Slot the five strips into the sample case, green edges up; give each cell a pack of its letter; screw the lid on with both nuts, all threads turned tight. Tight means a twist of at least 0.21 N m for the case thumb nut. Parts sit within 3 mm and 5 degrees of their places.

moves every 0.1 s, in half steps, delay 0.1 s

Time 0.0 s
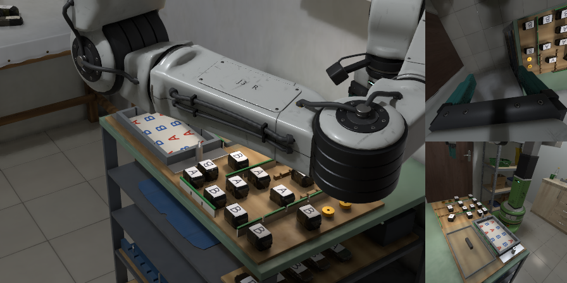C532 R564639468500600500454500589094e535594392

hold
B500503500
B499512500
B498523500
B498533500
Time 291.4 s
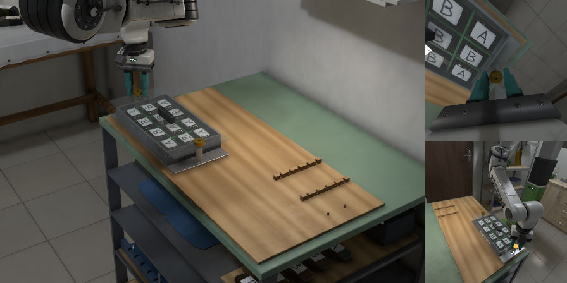C532 R447706647500600500402500519030e478615577

hold
hold
R500498500500500500495
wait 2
R500498500500544500500
R500500500500590500500
R500500500500612500500
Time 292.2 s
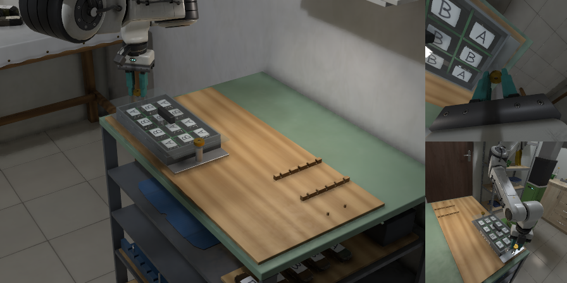C532 R447706647500600500405500530025e478615577

R500500500500612500500
R500500500500612500500
R500500500500612500500
R500500500500614500500
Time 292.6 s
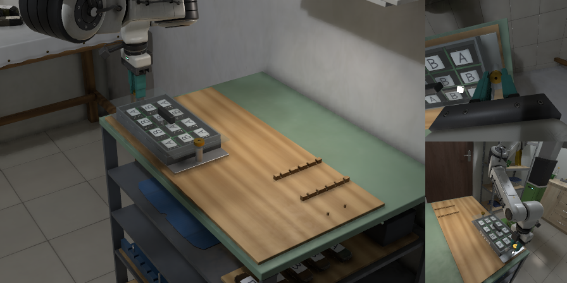C532 R447706647500600500456500590025e478615577

R500500500500614500500
R500500500500614500500
R500500500500612500500
R500500500500612500500
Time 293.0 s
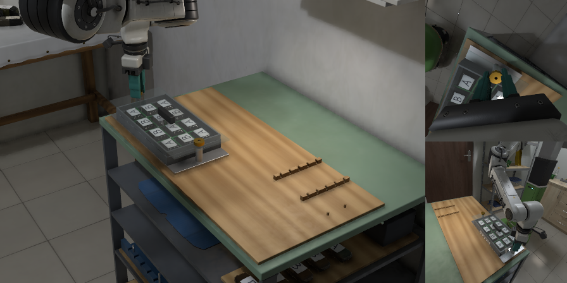C532 R447706647500600500536500593025e478615577

R500500500500612500500
R500500500500614500500
R500500500500614500500
R500500500500612500500
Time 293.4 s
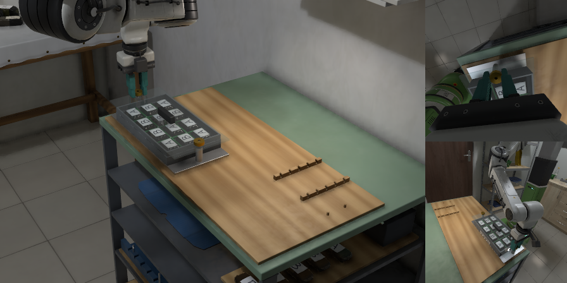C532 R447706647500600500593500537025e478615577

R500500500500612500500
R500500500500614500500
R500500500500614500500
R500500500500612500500
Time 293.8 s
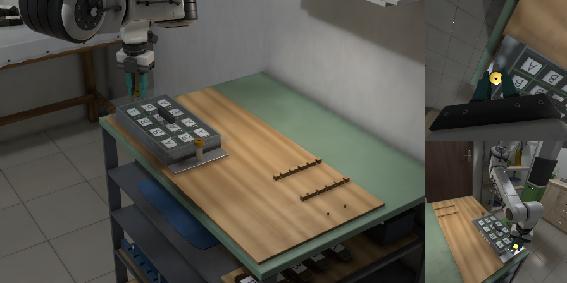C532 R447706647500600500591500458025e477615577

R500500500500612500500
R500500500500614500500
R500500500500614500500
R500500500500612500500
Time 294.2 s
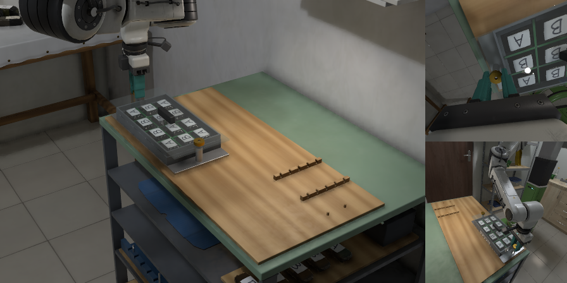C532 R447706647500600500531500405025e477616577

R500500500500612500500
R500500500500614500500
R500500500500608500500
R500500500500586500500
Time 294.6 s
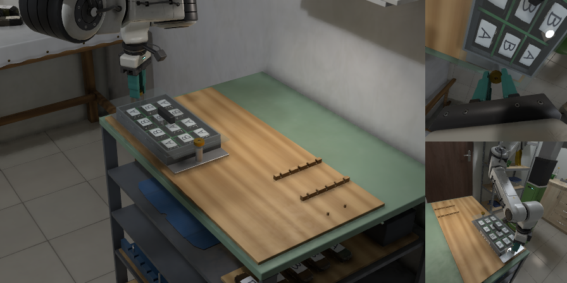C532 R447706647500600500451500413025e478616577

R500500500500558500500
R500500500500530500500
R500500500500510500510
R500500500500502500508
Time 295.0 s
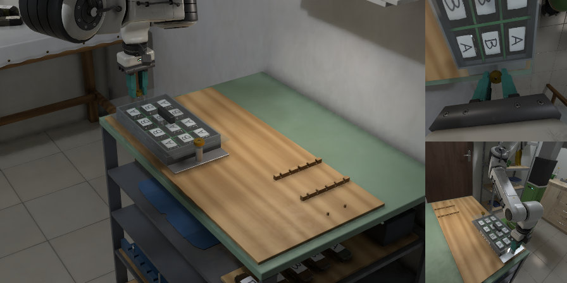C532 R447706647500600500418500443025e478616577

hold
hold
hold
hold
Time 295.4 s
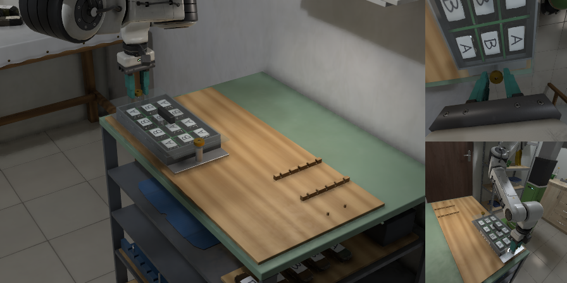C532 R447706647500600500417500444033e478616577

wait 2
R500498500500454500500
R500498500500408500500
R500500500500388500500
R499500498500386500500
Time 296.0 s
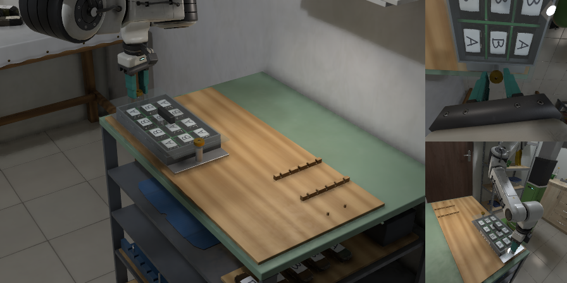C532 R447706647500600500439500421033e478616577

R499500498500386500500
R500498500502386499500
R500498500502386499500
R500500500500386500500
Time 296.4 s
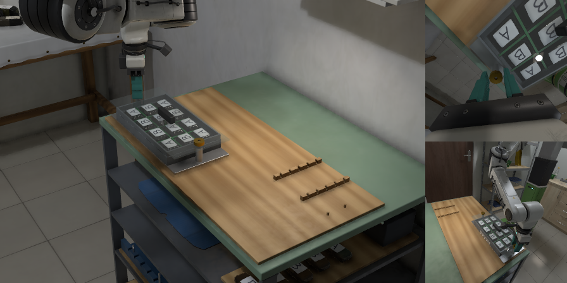C532 R447706647500600500517500401033e478616577

R500500500500386500500
R500500500500386500500
R500498500500386500500
R500498500500386500500
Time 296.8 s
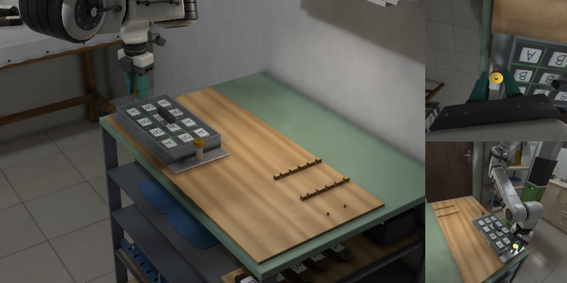C532 R447706647500600500584500446033e478615577

R500500500500388500500
R500500500500388500500
R499500498500386500500
R500498500500386500500
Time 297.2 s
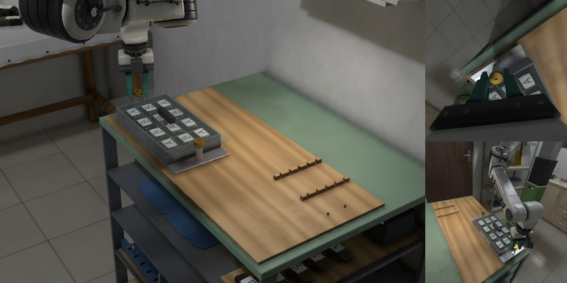C532 R447706647500600500597500525033e477615577

R500498500500386500500
R500500500500386500500
R500500500500386500500
R500500500500386500500
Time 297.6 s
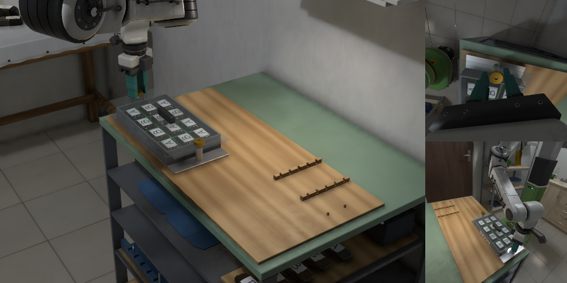C532 R447706647500600500547500588033e478615577

R499498498500386500500
R499498498500392500500
R500500500500414500500
R500500500500442500500
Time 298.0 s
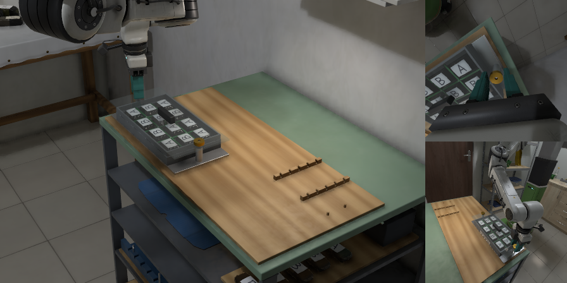C532 R447706647500600500468500595033e478615577

R500500500500470500500
hold
hold
R499500498498500501476
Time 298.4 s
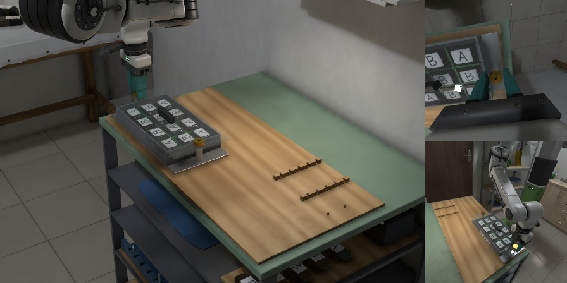C532 R447706647500600501444500583033e478615577

hold
hold
hold
hold
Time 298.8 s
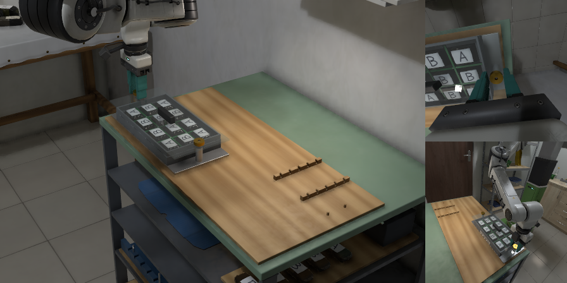C532 R447706647500600500443500582032e478615577

R500498500
hold
hold
R500498500500542500500
R500498500500584500500
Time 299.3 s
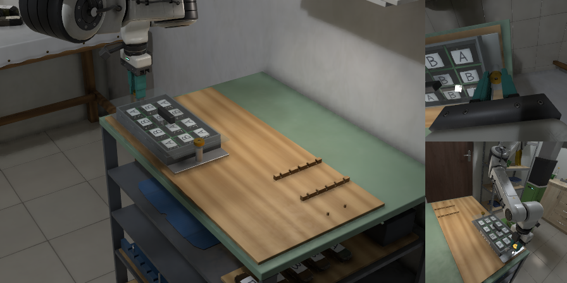C532 R447706647500600500444500583025e478615577

R500498500500602500500
R500498500500604500500
R500498500500604500500
R500498500499604498500
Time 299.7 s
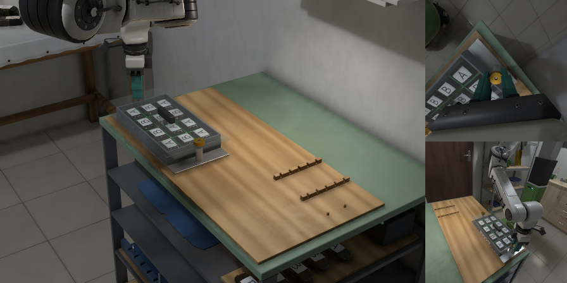C532 R447706647500600500507500600025e478615577

R500498500499604498500
R500498500500604500500
R500498500500604500500
R500498500500604500500
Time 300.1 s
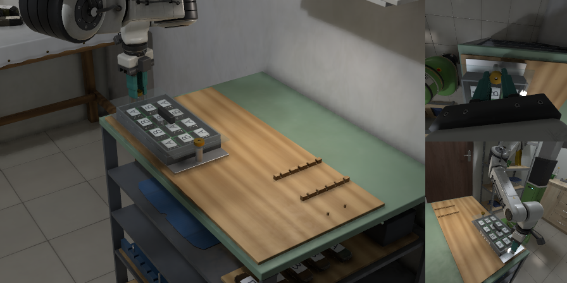C532 R447706647500600500573500568025e477615577

R500498500500604500500
R500498500500604500500
R500498500500604500500
R500498500500604500500
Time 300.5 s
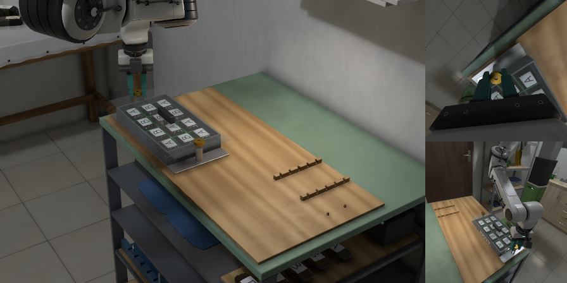C532 R447706647500600500600500499025e477615577

R500498500500604500500
R499498498500600500500
R499498498500578500500
R500498500500554500500e501506497
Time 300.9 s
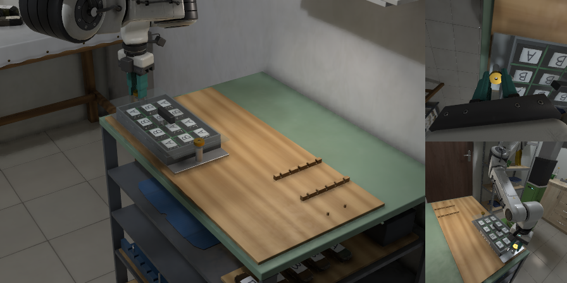C532 R447706647500600500573500432025e478615577

R500498500500540500500
R500498500500536500500
R500498500500534500500
R500498500500532500500
